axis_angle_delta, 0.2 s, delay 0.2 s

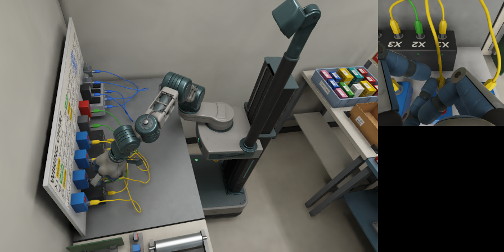R 604 350 1006, 42 4 -91, 56 77 30, 33, tips 0 -31 128, -24 0 98, 0 21 154, -20 0 154. Base. Camera 415 835 1916, -15 -62 -77, -99 12 10

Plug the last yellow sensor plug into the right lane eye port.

position: 1.1 0.1 -0.1; rotation: 0.01 0.01 -1.00 0.2; gripper: 1.8; thumb: 0.0 0.0 0.0; index: 0.0 0.0 0.0; middle: 0.0 -1.0 -0.5; ring: 1.0 0.0 -0.5
base: 0.0 0.0 0.0
